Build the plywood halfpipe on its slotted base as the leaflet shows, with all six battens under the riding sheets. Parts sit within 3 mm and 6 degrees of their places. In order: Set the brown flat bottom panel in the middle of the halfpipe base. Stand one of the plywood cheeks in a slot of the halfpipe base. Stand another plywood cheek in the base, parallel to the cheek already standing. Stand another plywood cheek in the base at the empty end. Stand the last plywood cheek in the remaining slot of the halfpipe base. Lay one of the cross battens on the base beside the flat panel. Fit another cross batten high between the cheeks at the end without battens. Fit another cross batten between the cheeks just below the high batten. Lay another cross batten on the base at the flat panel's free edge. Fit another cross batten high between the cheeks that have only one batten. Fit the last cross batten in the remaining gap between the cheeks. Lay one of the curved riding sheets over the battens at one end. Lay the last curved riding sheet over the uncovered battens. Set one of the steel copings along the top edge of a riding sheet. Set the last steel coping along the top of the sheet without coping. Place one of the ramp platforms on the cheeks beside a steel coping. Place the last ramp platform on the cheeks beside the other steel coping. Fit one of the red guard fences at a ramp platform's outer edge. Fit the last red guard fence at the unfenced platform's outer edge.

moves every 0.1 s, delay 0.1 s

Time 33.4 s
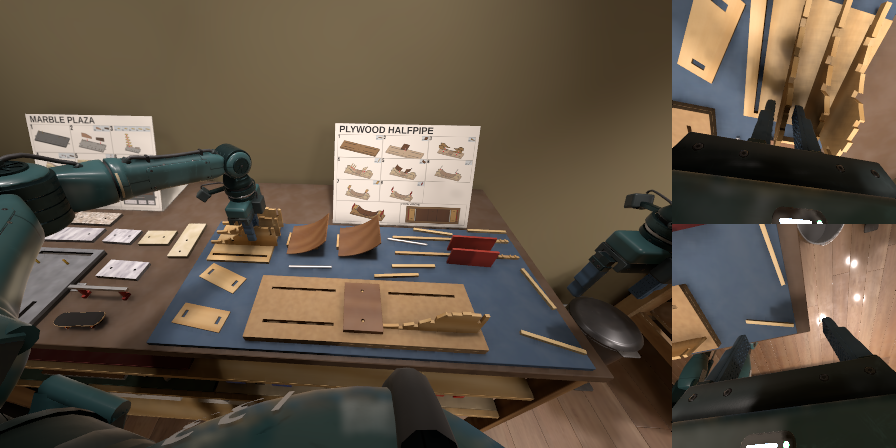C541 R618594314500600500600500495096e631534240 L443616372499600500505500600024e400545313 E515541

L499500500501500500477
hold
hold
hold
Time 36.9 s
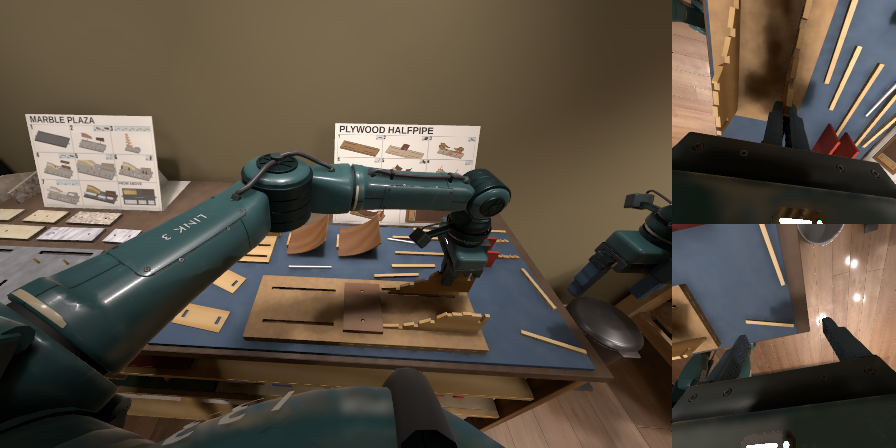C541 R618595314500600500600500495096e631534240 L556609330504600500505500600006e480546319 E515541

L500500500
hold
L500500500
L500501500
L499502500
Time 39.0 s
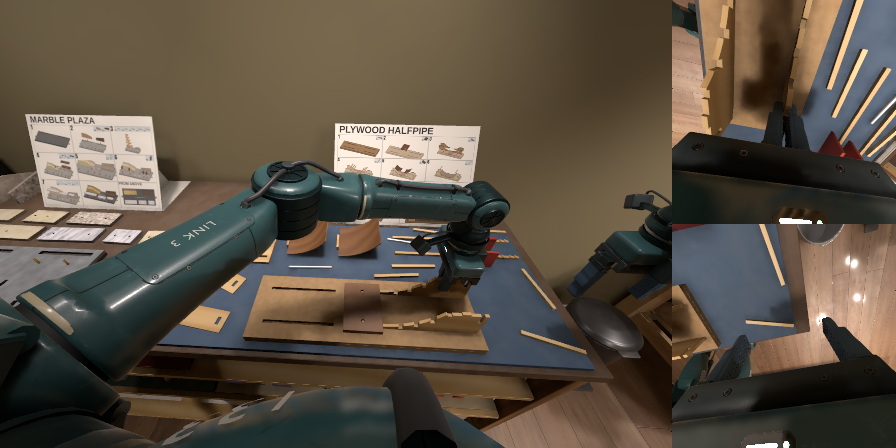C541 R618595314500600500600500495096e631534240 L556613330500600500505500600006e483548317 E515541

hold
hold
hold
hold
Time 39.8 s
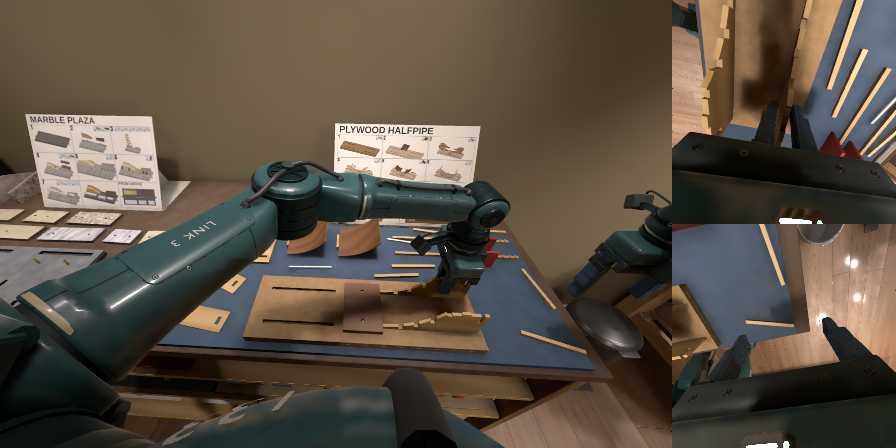C541 R618595314500600500600500495096e631534240 L556613330500600500505500600023e483547317 E515541

L500481500
L497476501
L489476505
L477481510
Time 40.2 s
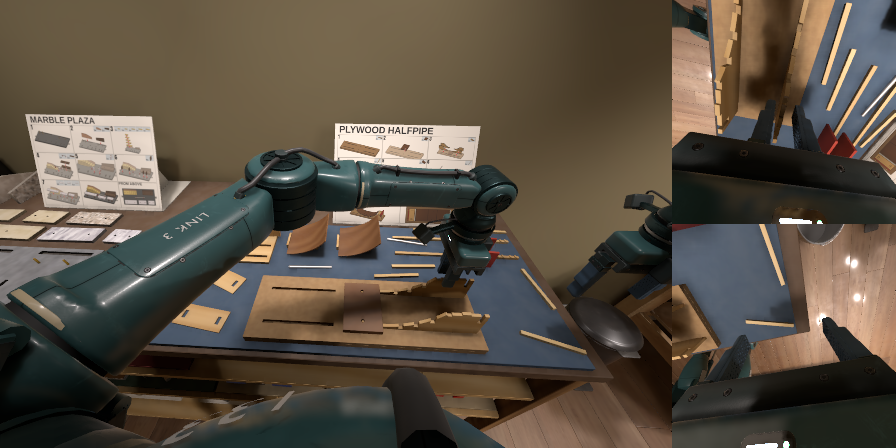C541 R618595314500600500600500495096e631534240 L555605331500600500505500600024e482544318 E515541

L463489518e463489517
L452496522
L446500525
L445502525
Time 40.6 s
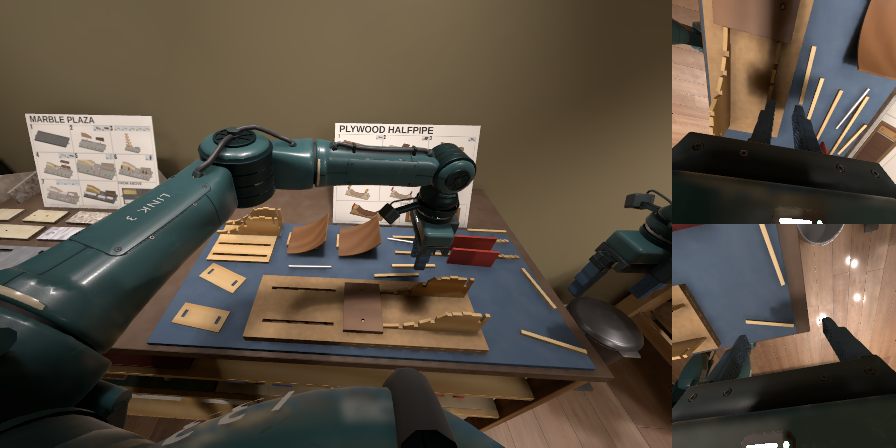C541 R618594314500600500600500495096e631534240 L536601340500600501505499600024e462540325 E515541

L445503526e450499508
L445502526e451498504
L444501526e453499501
L444502525e454500498
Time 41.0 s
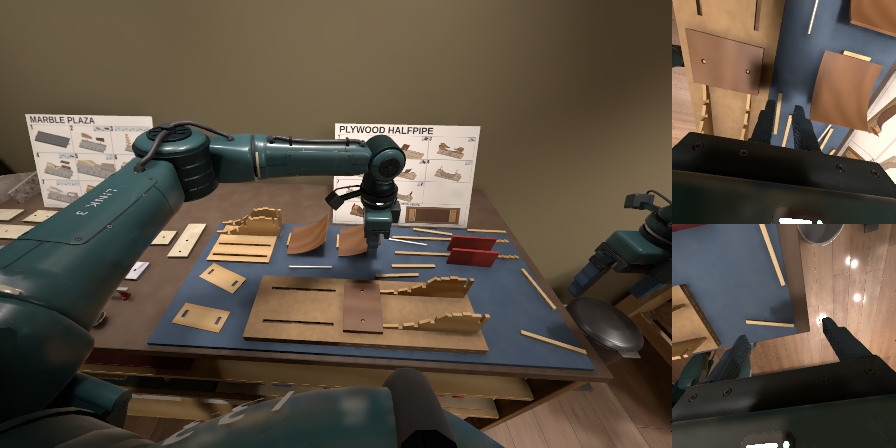C541 R618595314500600500600500495096e631534240 L515602349500600500505500600024e446540327 E515541

L445502526e457500495
L445502526e459500493
L445502526e463501492
L445502526e466501490
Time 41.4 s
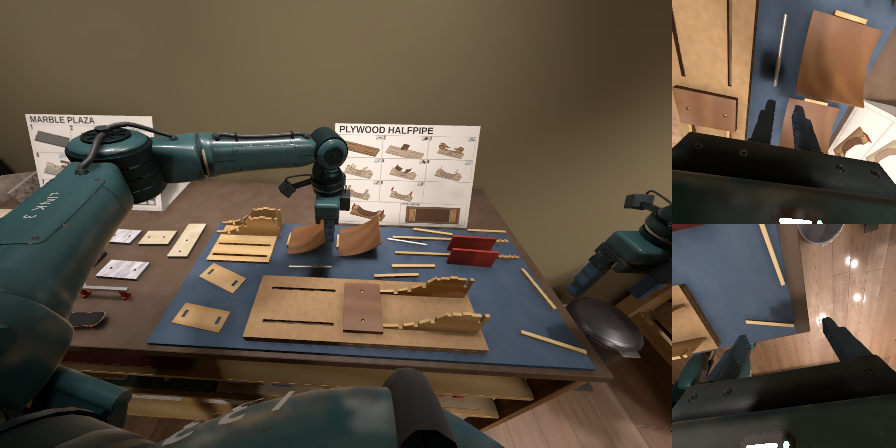C541 R618595314500600500600500495096e631534240 L492603360500600500505500600024e427540325 E515541

L445501526e469500490
L445502526500500500500e473500490
L445502526e476500490
L445502526e480500491
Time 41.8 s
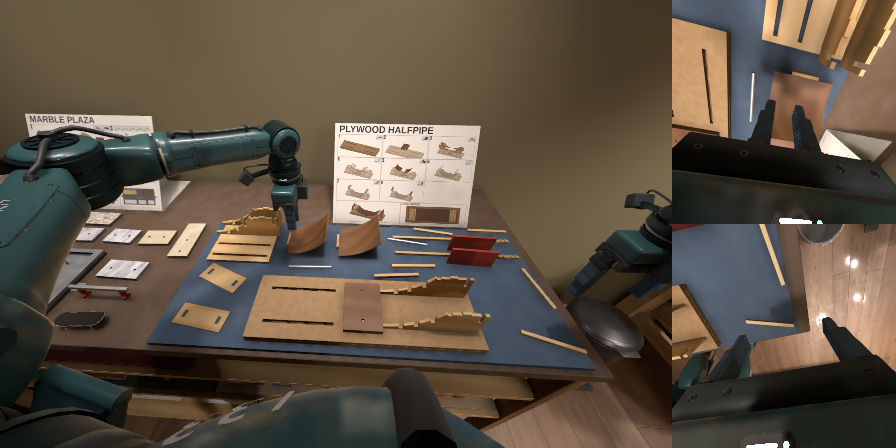C541 R618594314500600500600500495096e631534240 L465603372500600500505500600024e411540320 E515541

L448502525
L452502524
L464501518
L477500511
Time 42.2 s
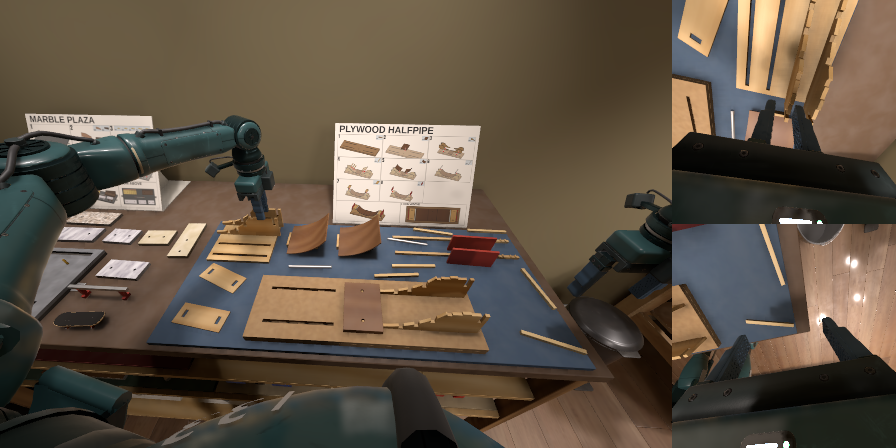C541 R618594314500600500600500495096e631534240 L447604380500600499505501600024e407541318 E515541

L489500505
L496500502
hold
hold
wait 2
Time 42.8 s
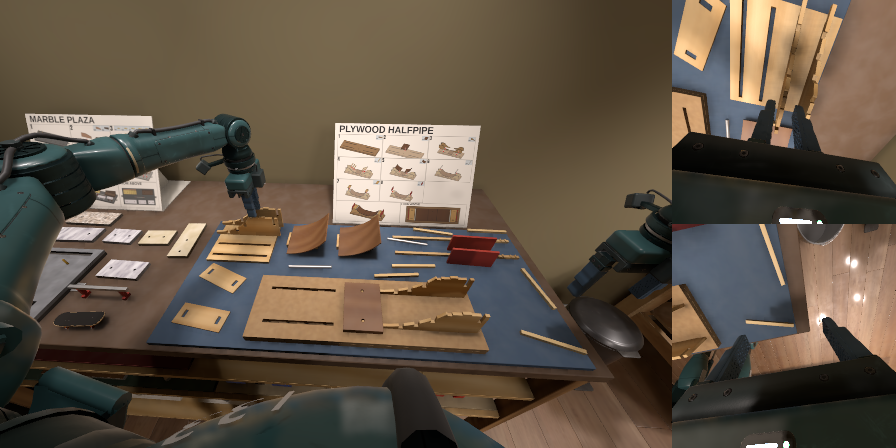C541 R618594314500600500600500495096e631534240 L443604382500600500505500600024e406541317 E515541

L501500500
hold
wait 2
L500504499
L500510499501500500500
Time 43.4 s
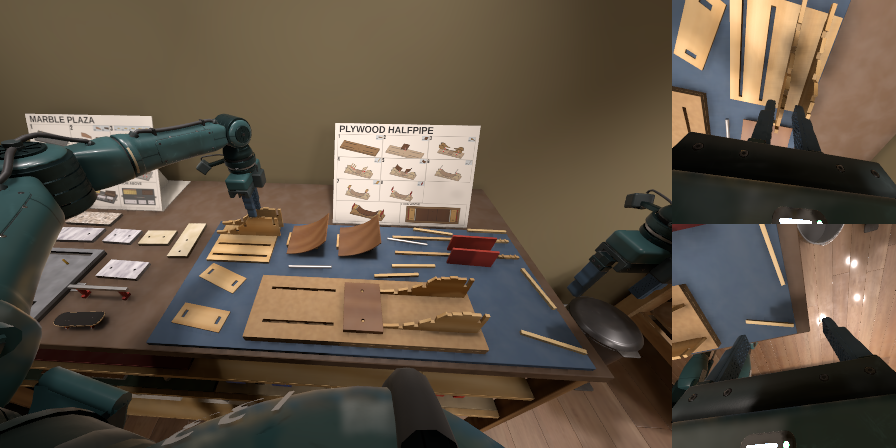C541 R618594314500600500600500495096e631534240 L443604382500600500505500600024e406541317 E515541

L500516499
L500519500
L500520500
L500519500
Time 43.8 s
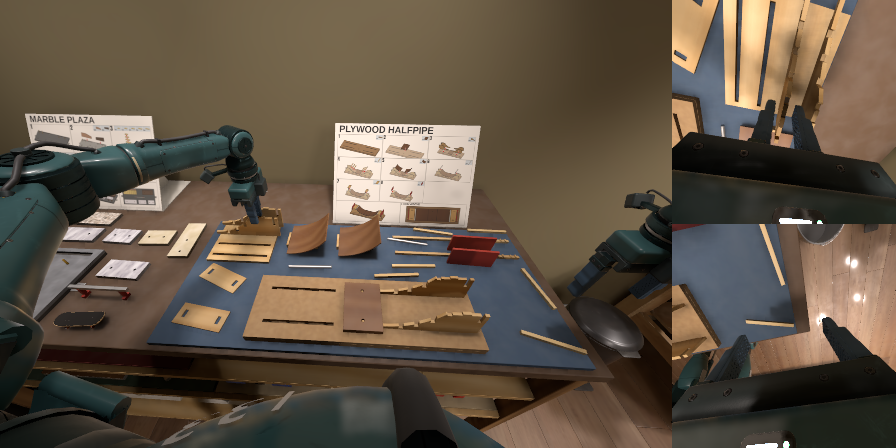C541 R618594314500600500600500495096e631534240 L443611382500600501505499600024e406544317 E515541

L500514500
L500508500
hold
hold
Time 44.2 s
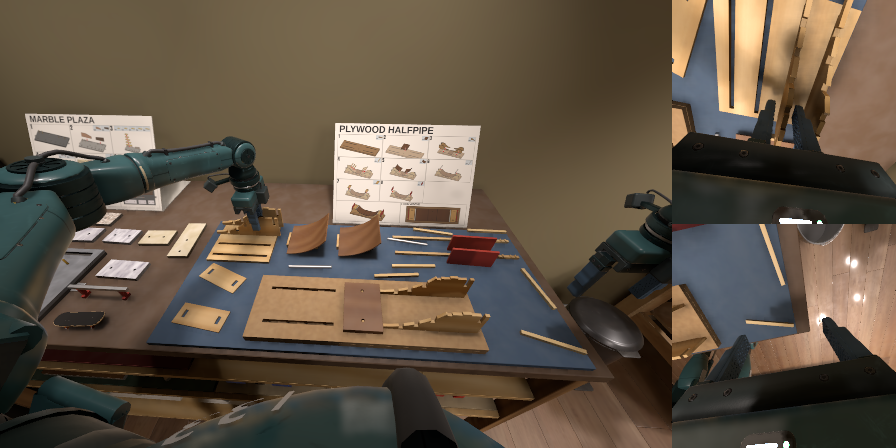C541 R618594314500600500600500495096e631534240 L443616382500600501505499600024e407546317 E515541

L500500500500500500477
hold
hold
hold
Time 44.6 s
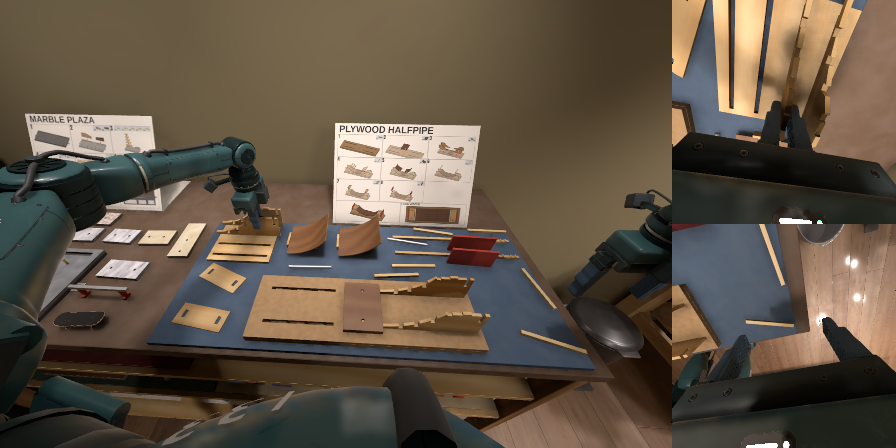C541 R618594314500600500600500495096e631534240 L443616382500600501505499600006e407547317 E515541

hold
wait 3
L500495500
L500489500500499500500e498492499
L501482498500497500500
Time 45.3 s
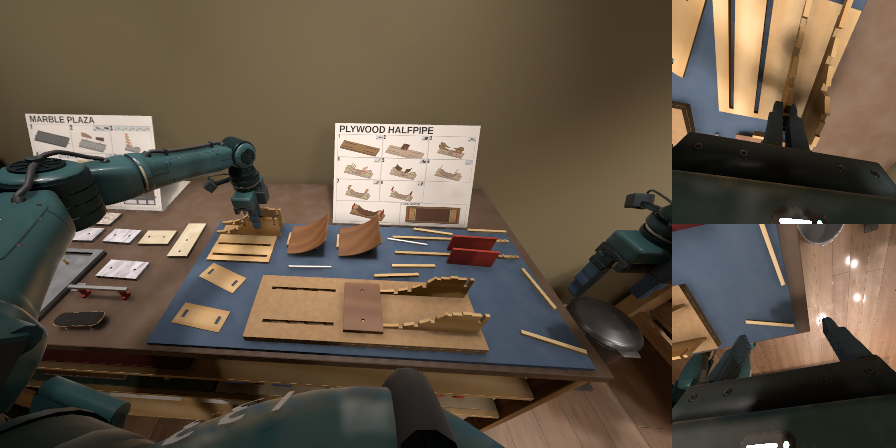C541 R618594314500600500600500495096e631534240 L443615382500600501505499600005e407546317 E515541

L502480495500494500500
L504483490500487500500
L506489484499480500500
L508494480499474500500
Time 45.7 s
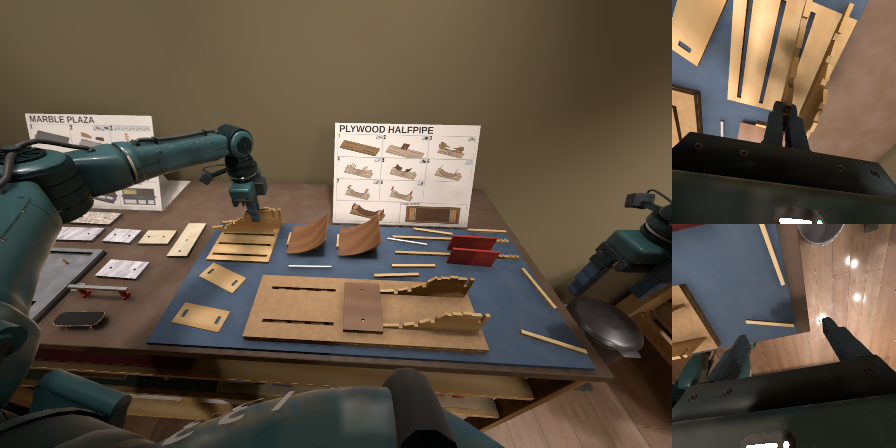C541 R618594314500600500600500495096e631534240 L444608380500600501495499600005e404542316 E515541

L508498478500471500500
L509499477500470499500e488497492
L509499477500470499500e490497493
L509499477499469499500e491496494
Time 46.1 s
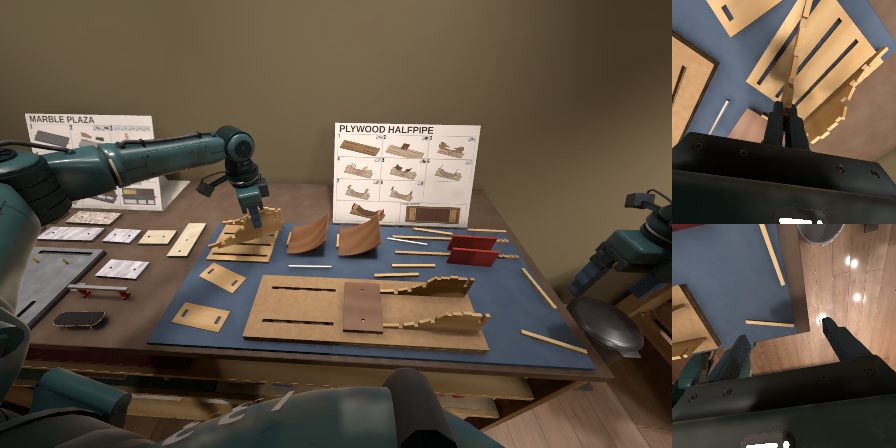C541 R618594314500600500600500495096e631534240 L447606371500600501457499590005e400541313 E515541

L510499477499469500500
L509499477500469500500
L509499477500470500500
L509499477500470499500
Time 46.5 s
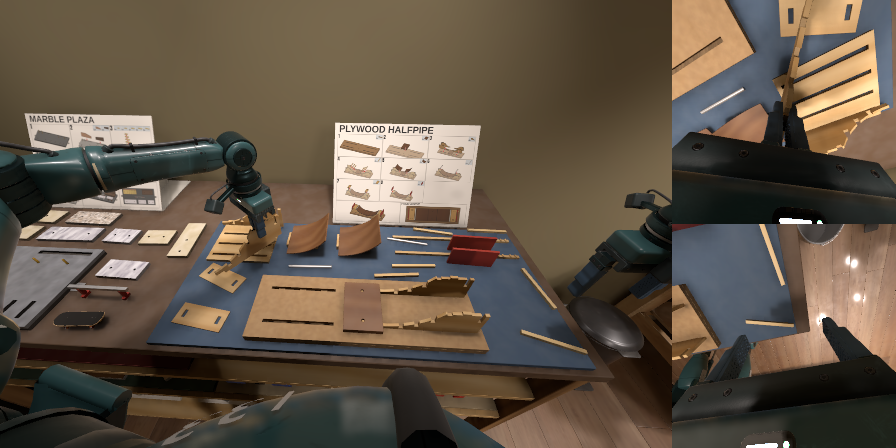C541 R618594314500600500600500495096e631534240 L452606361500600502419499558005e395540310 E515541

L509499478500470499500
L509499478500469500500
L509499478499469500500
L509499477499469500500e497497498
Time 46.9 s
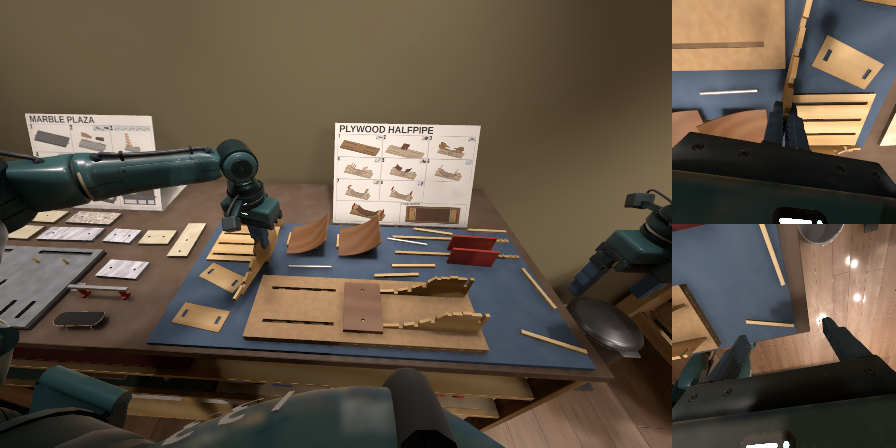C541 R618594314500600500600500495096e631534240 L456606351500600502402499518005e394541308 E515541

L508499477500470500500
L509499477500470500500
L509500477500469500500
L509500478500469500500
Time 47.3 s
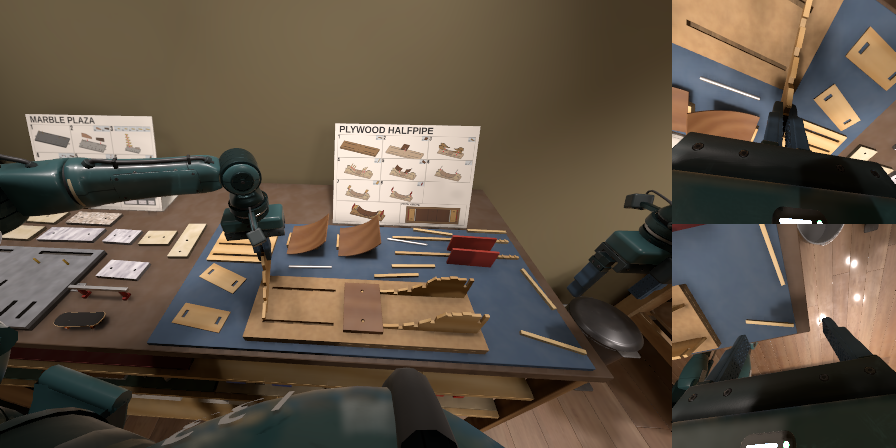C541 R618595314500600500600500495096e631534241 L459606343499600503402500480005e393541307 E515541

L508499478500470500500
L508499477500470500500
L509500477500469500500e503498503
L509500477499469501500
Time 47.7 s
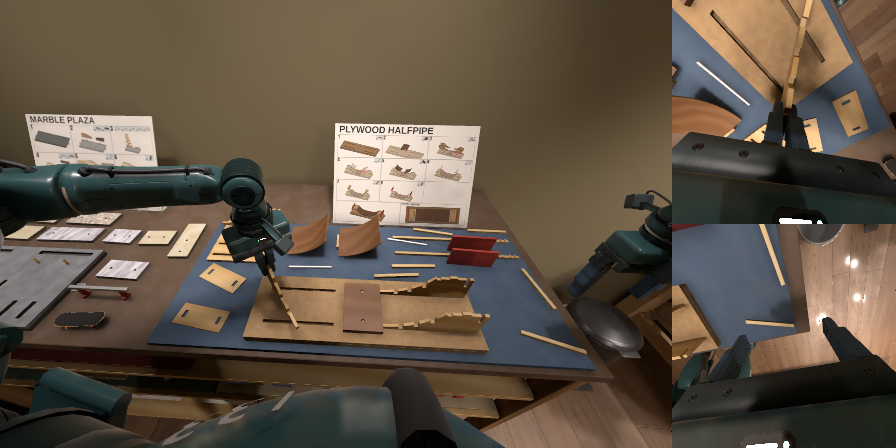C541 R618595314500600500600500495096e631534240 L463605334498600503420500440005e393542307 E515541

L509499477499470501500
L508500477500470500500
L508501477500470500500
L508503478500470500500
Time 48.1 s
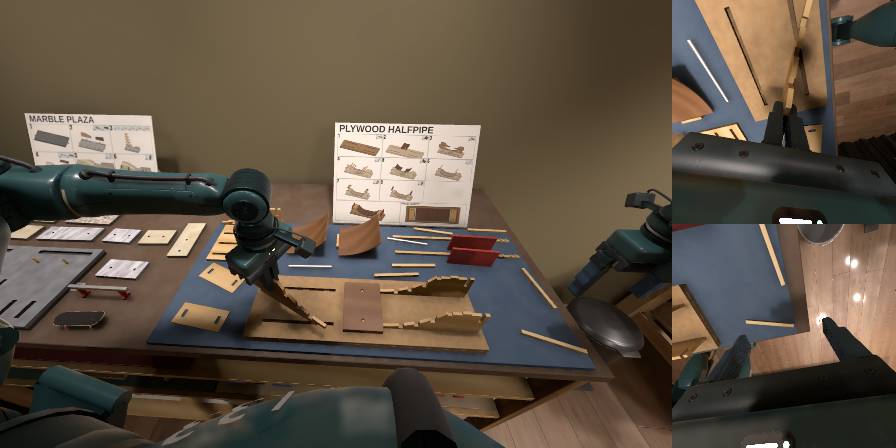C541 R618594314500600500600500495096e631534240 L467605323497600502458500409005e395541309 E515541

L509505480499474501500e507515505
L509504487500485500500e508537501
L507502494501493500500e505557494
L500501498500495500500e504563486
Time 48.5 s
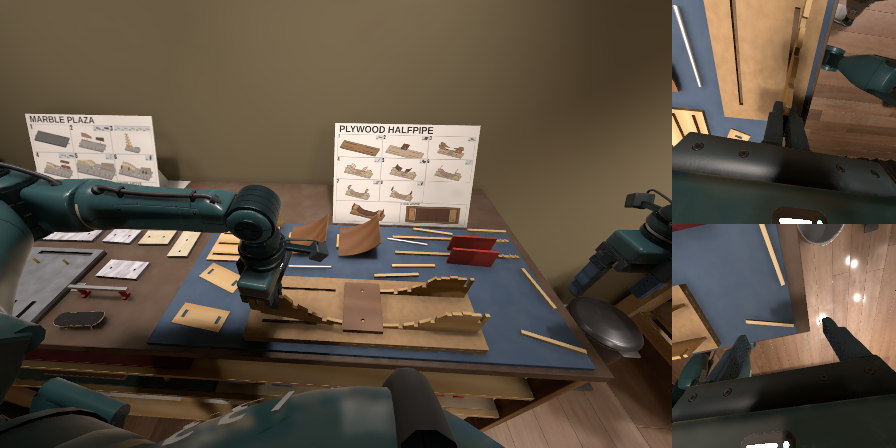C541 R618594314500600500600500495096e631534240 L471607316497600501486500401005e398555310 E515541

L497501499500495500500e505550485
L498502499500496500500e506536488
L500501498500496500500e507526492
L500501499e507516495
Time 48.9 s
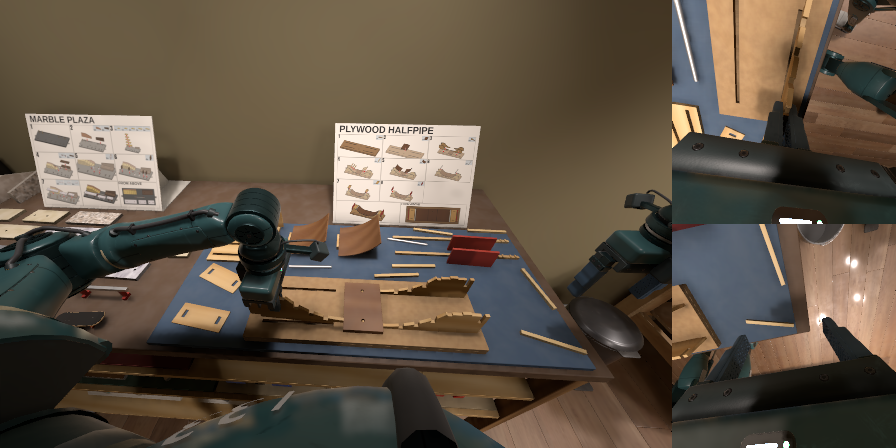C541 R618594314500600500600500495096e631534240 L470607315497600500492500400005e399570305 E515541

Le503508497
hold
hold
L500504500501499501500
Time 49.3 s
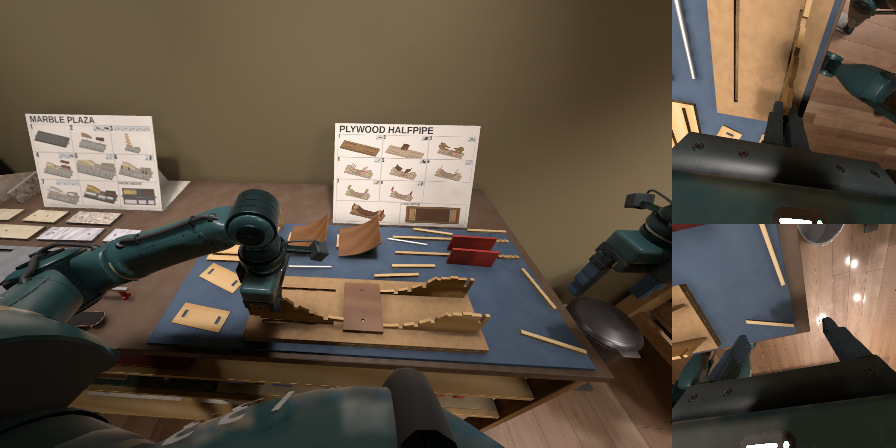C541 R618594314500600500600500495096e631534240 L470608315496600500494500400005e401574303 E515541

L499507500501499502500
L499508500
L499506500
L500505500
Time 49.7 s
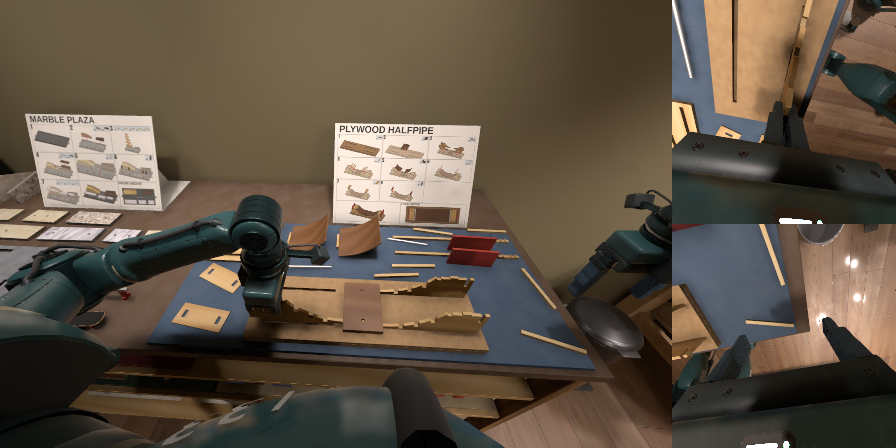C541 R618594314500600500600500495096e631534240 L470610315495600501495500400005e401575303 E515541

L500505500
L501504500
L502502500
L501502500500500498500
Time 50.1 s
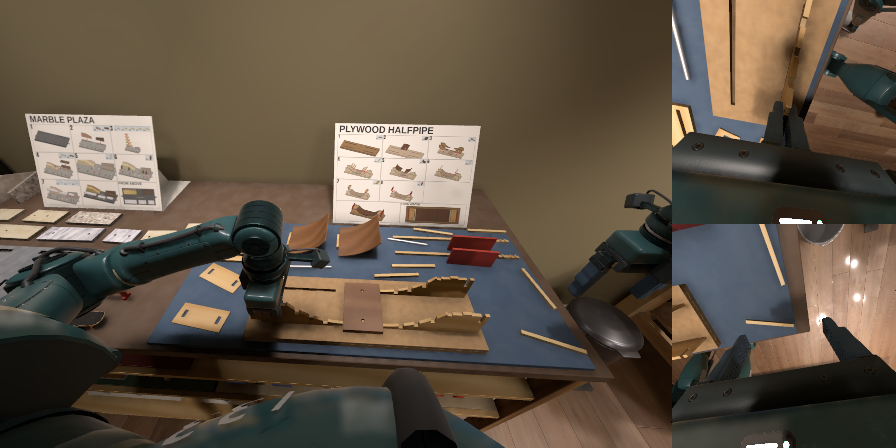C541 R618594314500600500600500495096e631534240 L470612315495600501495500400005e401576303 E515541

L500503500500500497500
L499504499500500497500
L499504499500500498500
hold
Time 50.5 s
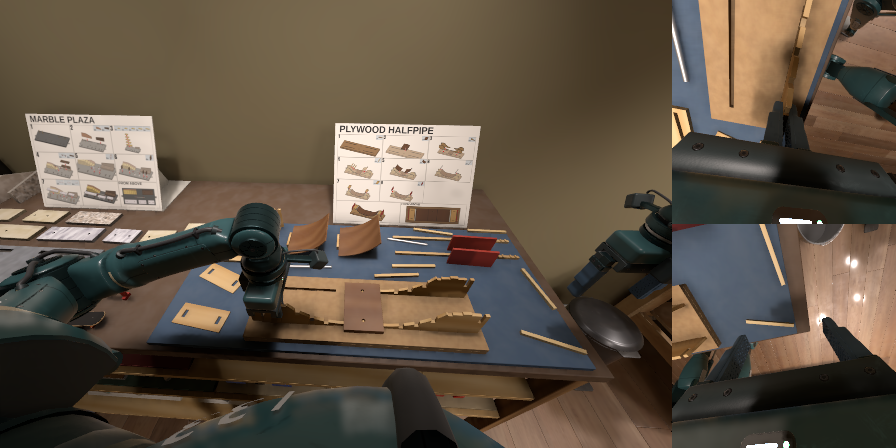C541 R618594314500600500600500495096e631534240 L470613315498600501495501400005e398576301 E515541

hold
hold
L500501499499500500513
hold
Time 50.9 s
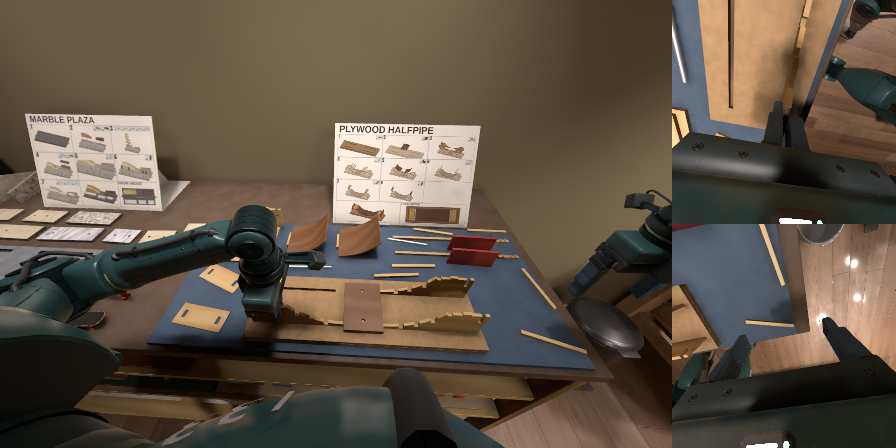C541 R618594314500600500600500495096e631534240 L470614315499600501495501400005e398576300 E515541

hold
hold
hold
hold
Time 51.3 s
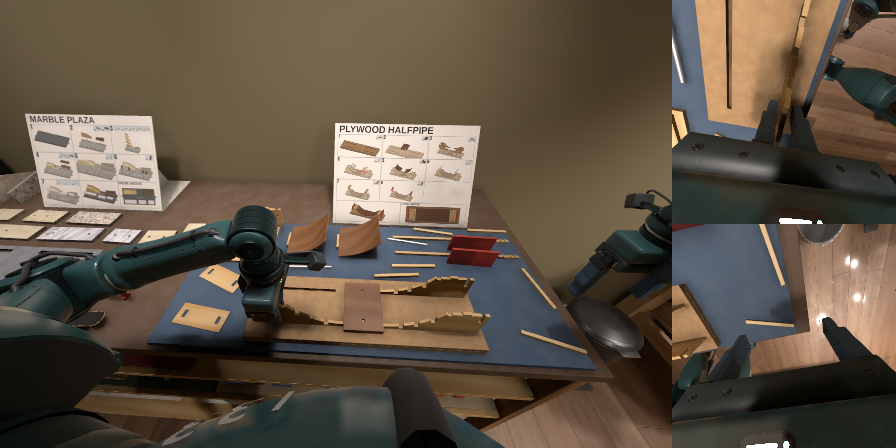C541 R618594314500600500600500495096e631534240 L470614314499600500495500400018e398576300 E515541

hold
L500499501500500500506
L500495501
L500489500
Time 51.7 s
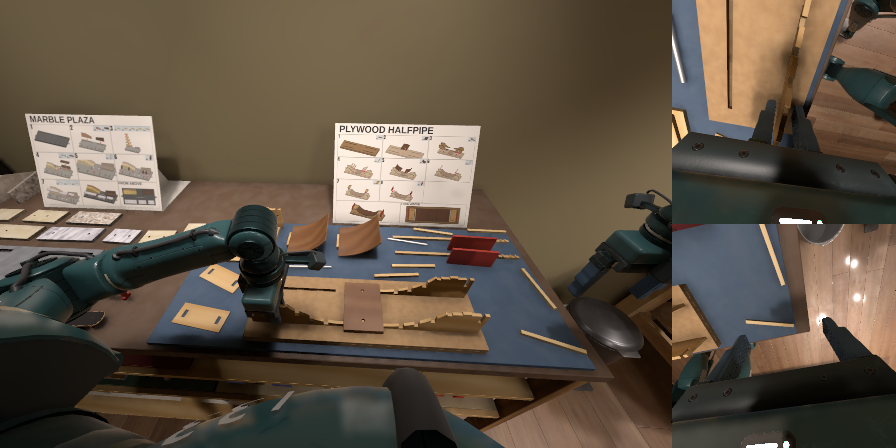C541 R618594314500600500600500495096e631534240 L470614315499600500495500400024e398576300 E515541

L500480499
L500474500
L498471505
L496474511e500482510
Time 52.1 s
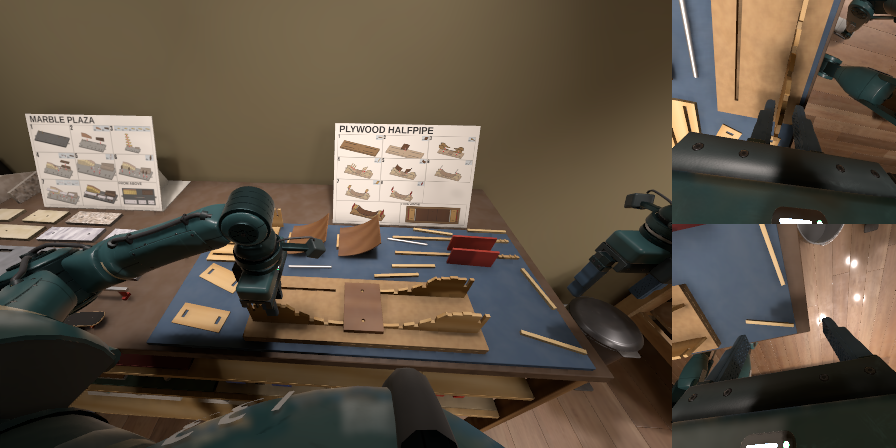C541 R618594314500600500600500495096e631534240 L469603315499600500495500400024e400573304 E515541

L492483526e492472508
L487492540e488468505
L483499552e490477502
L481503558
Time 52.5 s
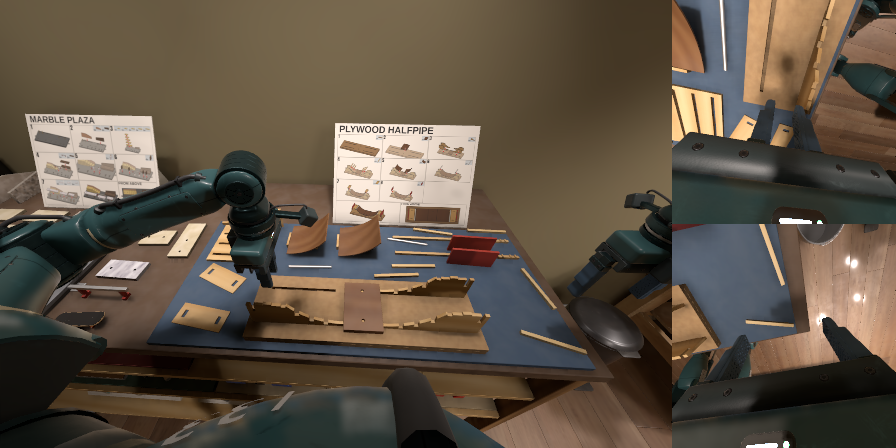C541 R618594314500600500600500495096e631534240 L465598327499600500495500400024e397564306 E515541

L480505560
L481506560
L481506561
L481506561
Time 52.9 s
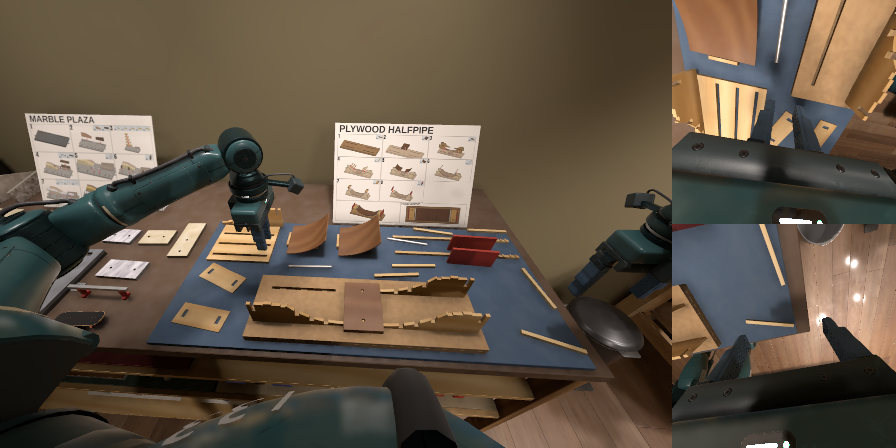C541 R618594314500600500600500495096e631534240 L457600352499600499495499400024e398561308 E515541

L480506561
L481506561502501499500
L482506559
L483506555501500500500
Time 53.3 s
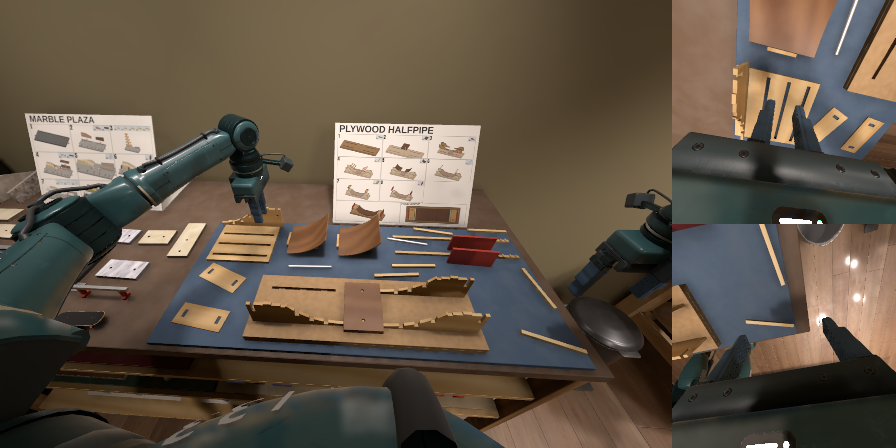C541 R618594314500600500600500495096e631534240 L448602380501600500495500400024e409559316 E515541

L487505541
L492503527
L496502513
hold
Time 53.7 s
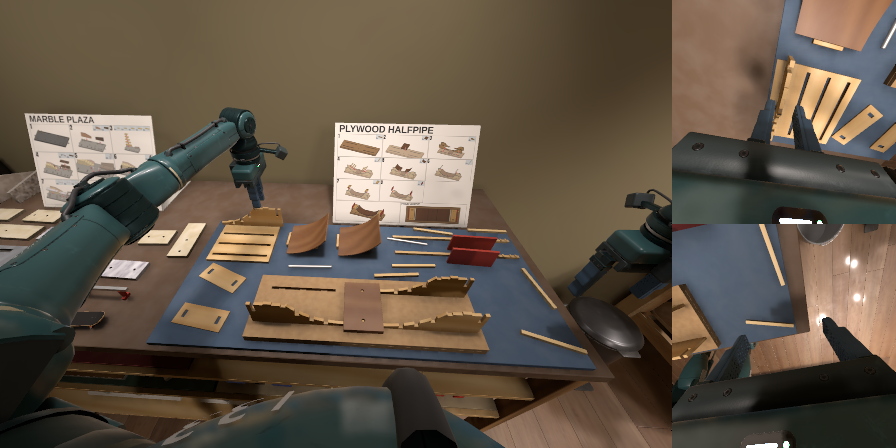C541 R618594314500600500600500495096e631534240 L444604392501600499495499400024e418556321 E515541

hold
hold
L500505499
L500511498500500501500e497501498
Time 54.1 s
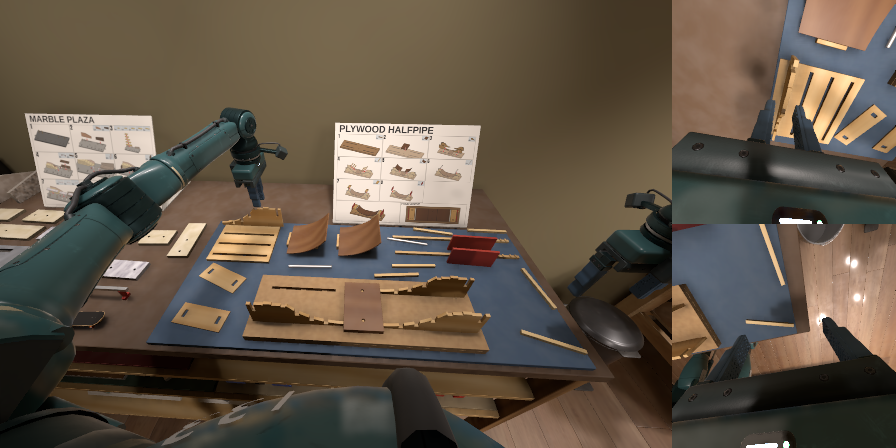C541 R618594314500600500600500495096e631534240 L443604392500600500495500400024e419556321 E515541

L499517498
L499519499
L500520500
L501519500
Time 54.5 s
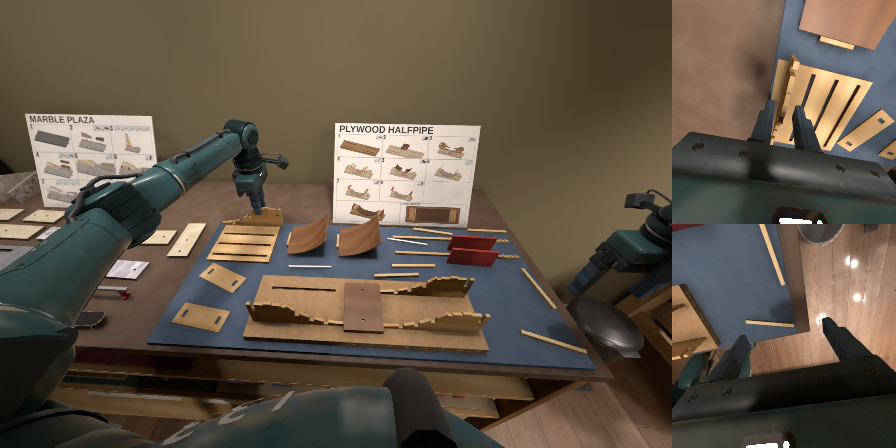C541 R618594314500600500600500495096e631534240 L443611392499600500495500400024e419558321 E515541

L500514500
L500508500
hold
hold
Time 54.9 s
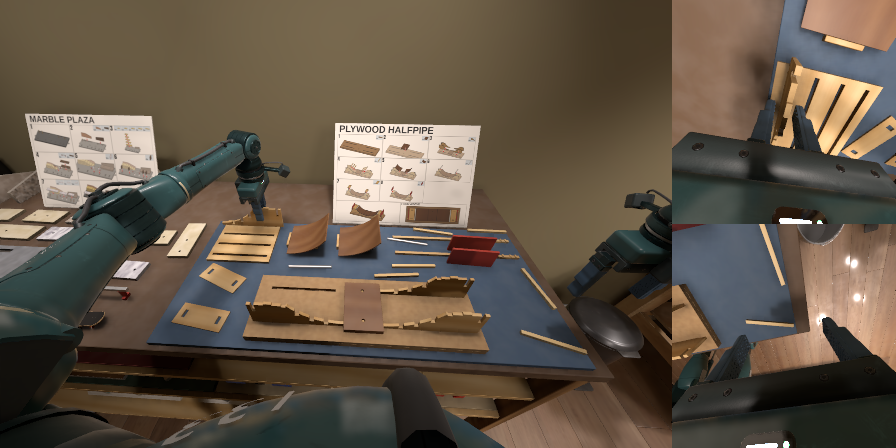C541 R618594314500600500600500495096e631534240 L443616392499600500495500400024e420560320 E515541

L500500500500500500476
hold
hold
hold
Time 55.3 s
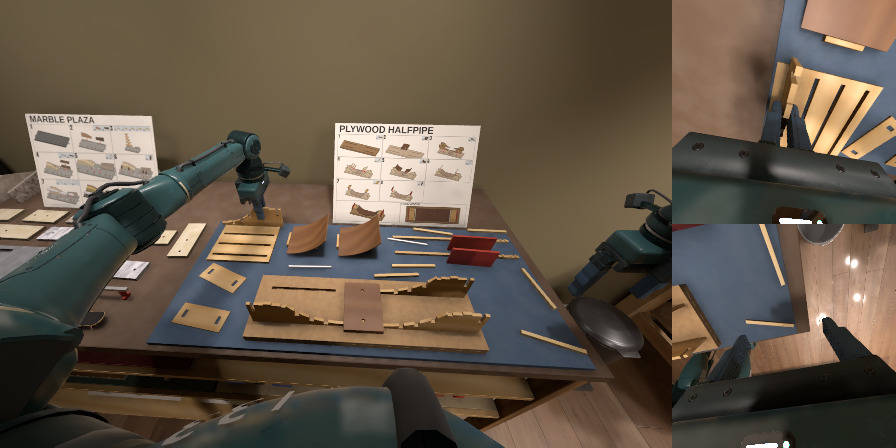C541 R618594314500600500600500495096e631534240 L443616392499600500495500400006e420560320 E515541

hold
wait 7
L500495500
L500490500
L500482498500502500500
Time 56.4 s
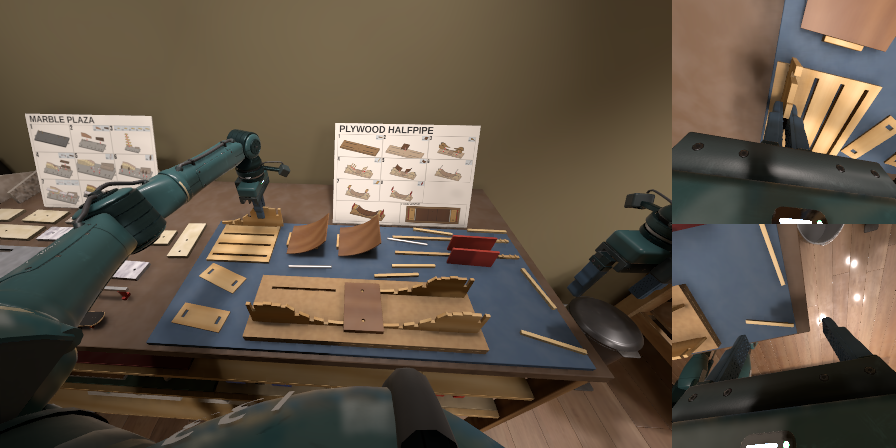C541 R618594314500600500600500495096e631534240 L443615392499600500495500400006e420560320 E515541

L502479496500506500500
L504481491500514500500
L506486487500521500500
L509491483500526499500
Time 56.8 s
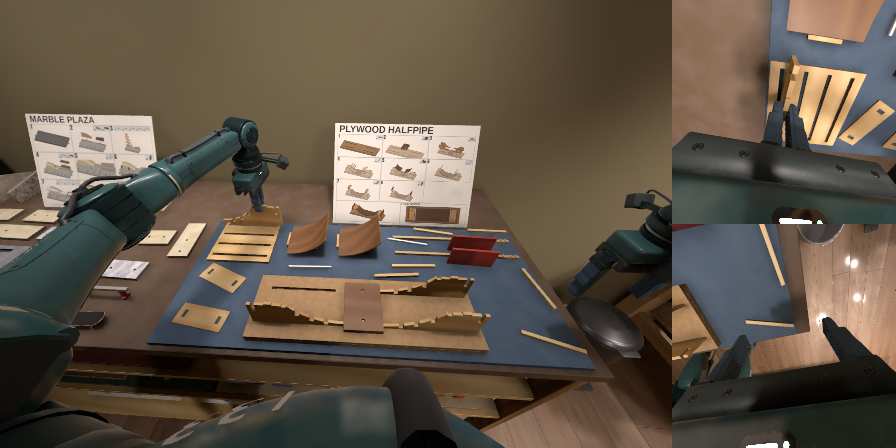C541 R618594314500600500600500495096e631534240 L444607389499600500481500402006e417558320 E515541

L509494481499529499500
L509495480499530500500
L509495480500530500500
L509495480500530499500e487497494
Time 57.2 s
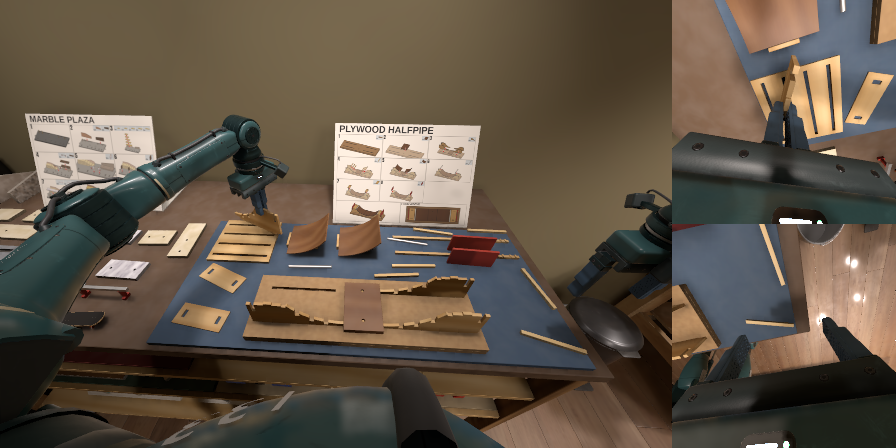C541 R618594314500600500600500495096e631534240 L449604380500600500439500421005e410558316 E515541

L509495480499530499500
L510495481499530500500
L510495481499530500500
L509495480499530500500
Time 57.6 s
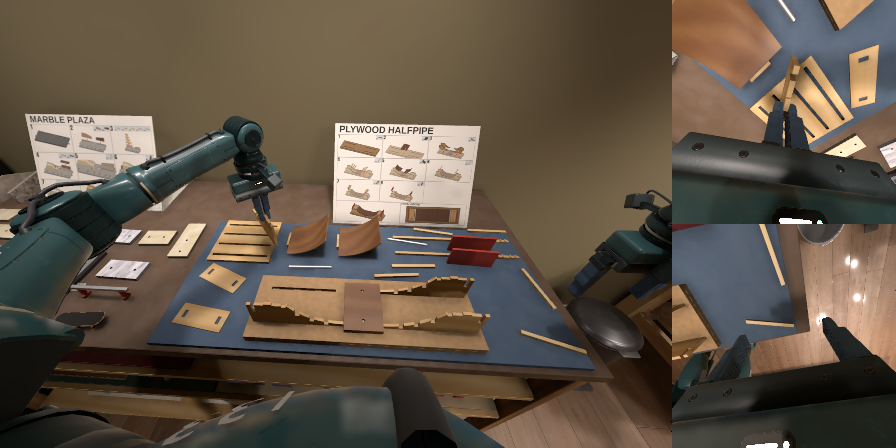C541 R618594314500600500600500495096e631534240 L452603373500600500413500450005e406558315 E515541

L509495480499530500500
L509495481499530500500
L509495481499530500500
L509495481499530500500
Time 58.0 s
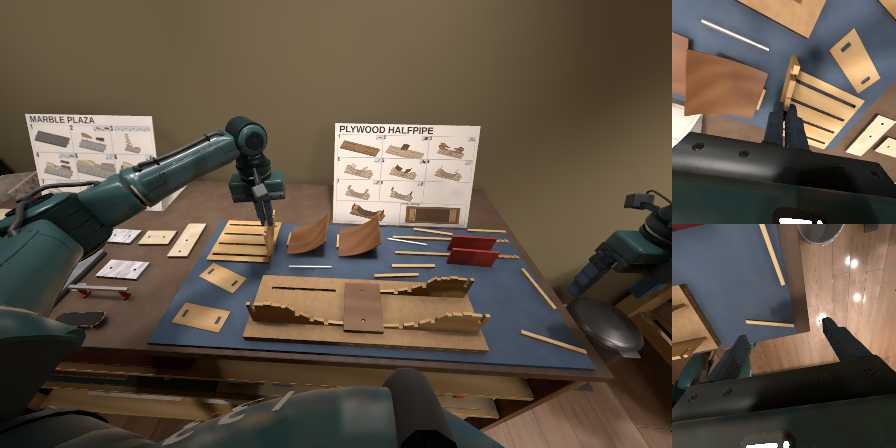C541 R618594314500600500600500495096e631534240 L456600365500600498400500492005e404557313 E515541

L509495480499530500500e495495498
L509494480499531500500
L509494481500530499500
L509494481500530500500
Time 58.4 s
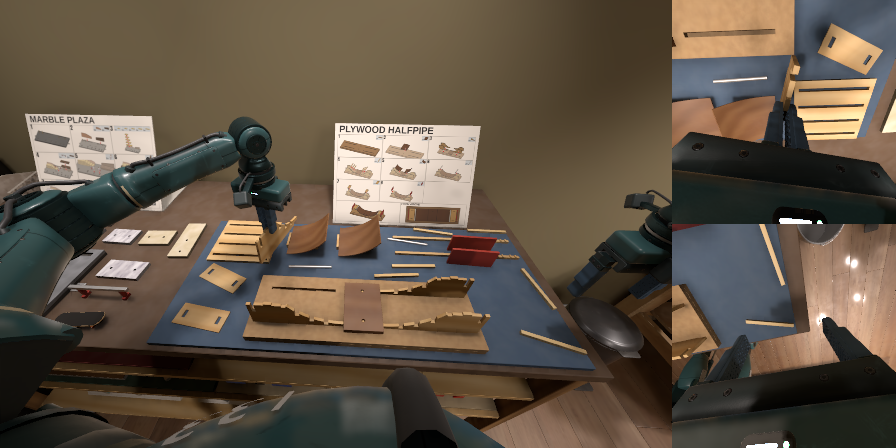C541 R618594314500600500600500495096e631534240 L460598357499600498407500536005e402556313 E515541

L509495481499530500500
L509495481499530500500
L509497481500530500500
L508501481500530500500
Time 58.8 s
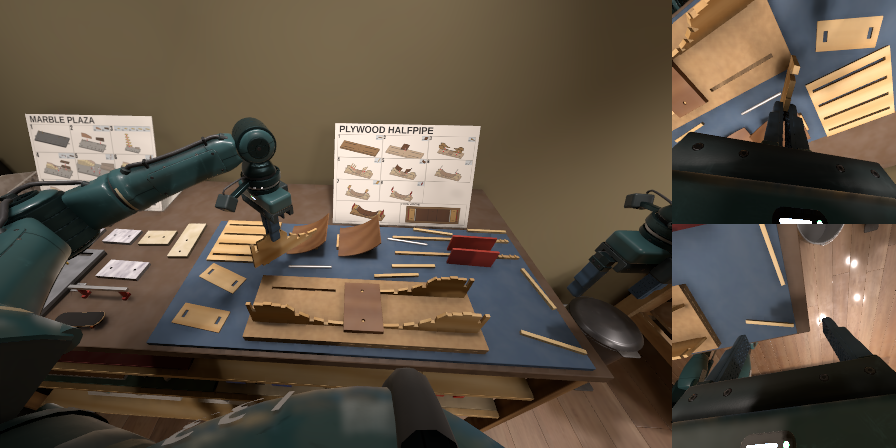C541 R618594314500600500600500495096e631534240 L464596349498600498431500572005e401556312 E515541

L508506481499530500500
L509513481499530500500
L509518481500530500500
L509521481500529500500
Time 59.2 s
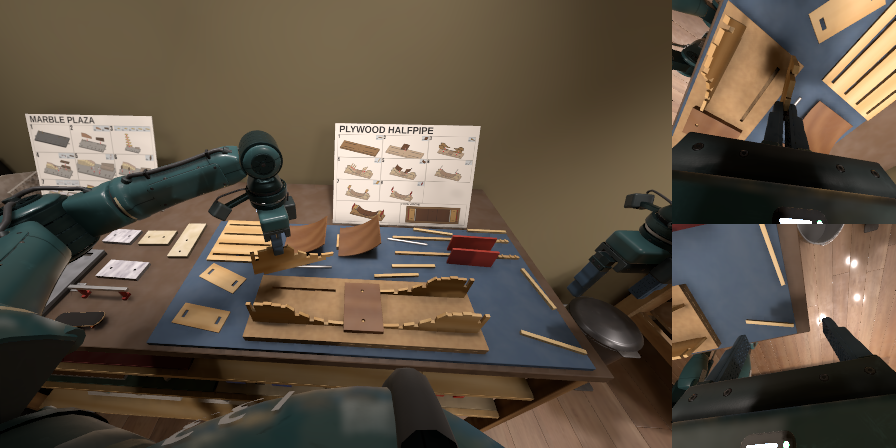C541 R618594314500600500600500495096e631534240 L468601340497600499473500596005e401558311 E515541

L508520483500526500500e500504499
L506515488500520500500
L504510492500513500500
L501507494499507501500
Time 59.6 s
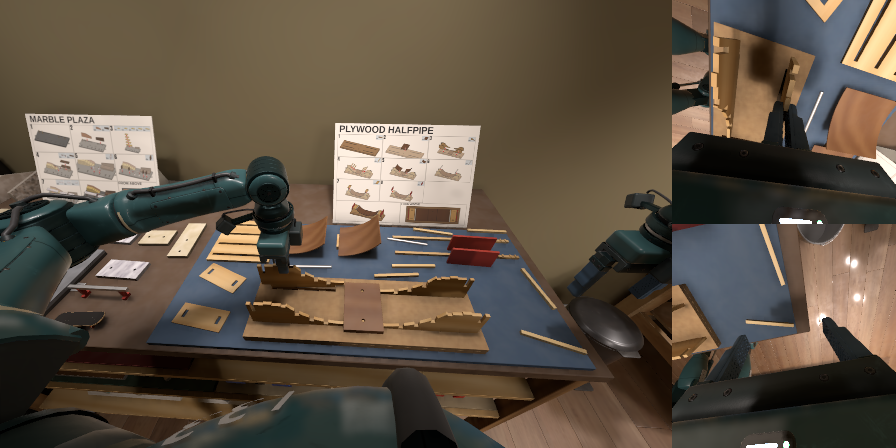C541 R618594314500600500600500495096e631534241 L471607335498600501502499600005e401559311 E515541

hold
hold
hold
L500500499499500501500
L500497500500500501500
